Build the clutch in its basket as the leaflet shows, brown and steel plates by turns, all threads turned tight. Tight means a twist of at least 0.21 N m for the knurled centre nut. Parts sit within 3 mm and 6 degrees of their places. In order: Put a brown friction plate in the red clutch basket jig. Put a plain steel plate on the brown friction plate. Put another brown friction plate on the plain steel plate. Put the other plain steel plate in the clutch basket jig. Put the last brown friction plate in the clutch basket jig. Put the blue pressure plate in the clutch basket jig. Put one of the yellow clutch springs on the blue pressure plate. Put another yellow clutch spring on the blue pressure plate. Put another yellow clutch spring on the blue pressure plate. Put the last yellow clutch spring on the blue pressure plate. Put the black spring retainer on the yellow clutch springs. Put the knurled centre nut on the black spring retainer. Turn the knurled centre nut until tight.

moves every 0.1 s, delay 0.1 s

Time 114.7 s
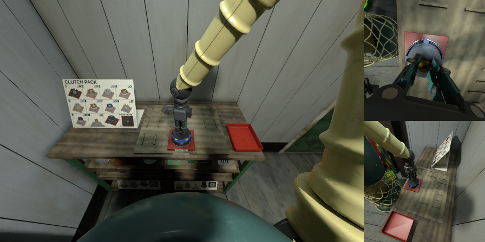C545 R500616353500600500523500597027e556464306 E495545

hold
R500500500500503500500
hold
R500500500500501500533
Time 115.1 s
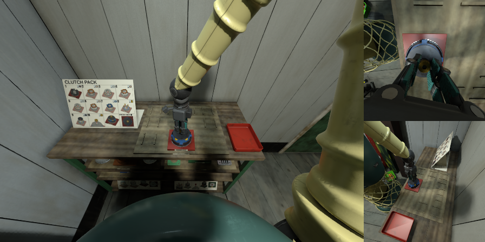C545 R500616353500600500530500595027e551462303 E495545

hold
hold
hold
hold
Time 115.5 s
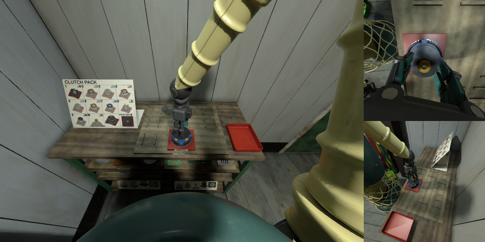C545 R500616354501600500530500595060e551462303 E495545

R499491500500497500500
R499477500500493500500
R500465497500488500500
R500459494500484500500
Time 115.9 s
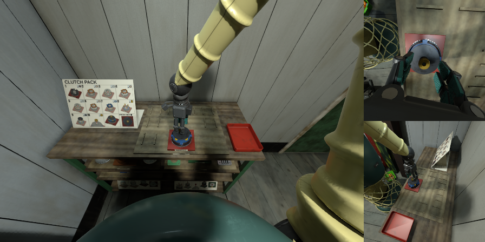C545 R500610353501600500523500597060e554461301 E495545

R500458490500482500500e537491478
R500459485500481500500e539493478
R500463482500481500500e535495480
R500469481500482500500e531497484
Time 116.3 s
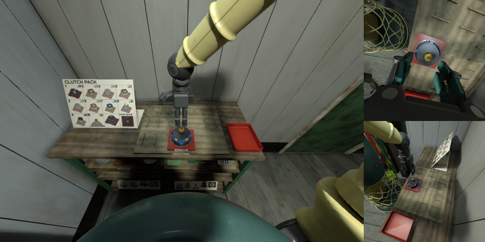C545 R500592348500600501497499600060e569456291 E495545

R500480486499487500500e522499491
R500492494499494500500e509501497
Re502501501
hold
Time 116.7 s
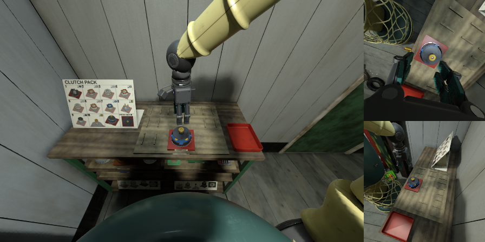C545 R500585343500600501481499598060e578456286 E495545

hold
hold
hold
hold
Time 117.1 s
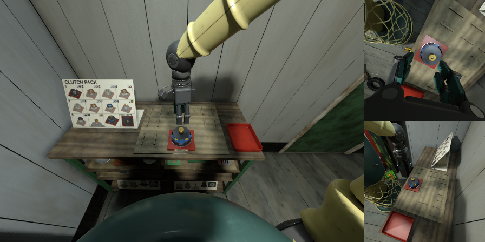C545 R500585344500600500481500598060e578456286 E495545

hold
hold
hold
hold
